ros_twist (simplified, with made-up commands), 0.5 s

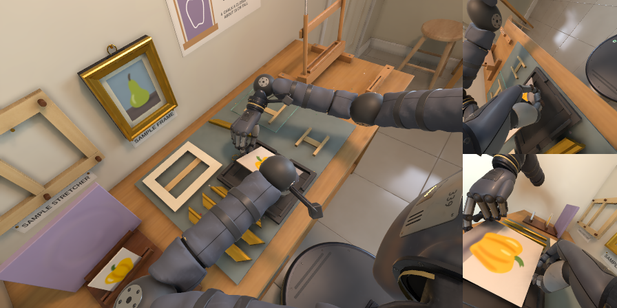R 548 -7 64, -25 32 -91, -4 94 34, 7, tips 15 31 125, 15 62 125, 6 44 75, -10 40 66, -22 39 60. L 377 50 77, 23 25 -94, -6 97 25, 0, tips 33 -78 95, 28 -109 121, 6 -40 64, -10 -37 59, -22 -38 55. Base. Camera 197 297 691, 49 -34 -80, -68 -73 -11

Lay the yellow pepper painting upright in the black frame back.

right_twist: {linear: {x: 0.005, y: 0.027, z: -0.009}, angular: {x: 0.03, y: 0.00, z: 0.12}}
right_gripper: {position: 0.006}
right_thumb: {thumb_x: 0.000, thumb_y: 0.000, thumb_z: 0.000}
right_index: {index_x: 0.000, index_y: -0.002, index_z: 0.002}
right_middle: {middle_x: 0.000, middle_y: 0.000, middle_z: 0.000}
right_ring: {ring_x: 0.000, ring_y: 0.000, ring_z: 0.000}
right_little: {little_x: 0.000, little_y: 0.000, little_z: 0.000}
left_twist: {linear: {x: -0.010, y: 0.006, z: -0.009}, angular: {x: 0.01, y: -0.01, z: 0.11}}
left_gripper: {position: 0.000}
left_thumb: {thumb_x: 0.000, thumb_y: 0.000, thumb_z: 0.000}
left_index: {index_x: 0.000, index_y: 0.000, index_z: 0.000}
left_middle: {middle_x: 0.000, middle_y: 0.000, middle_z: 0.000}
left_ring: {ring_x: 0.000, ring_y: 0.000, ring_z: 0.000}
left_little: {little_x: 0.000, little_y: 0.000, little_z: 0.000}
cmd_vel: {linear: {x: 0.000, y: 0.000}, angular: {z: 0.000}}
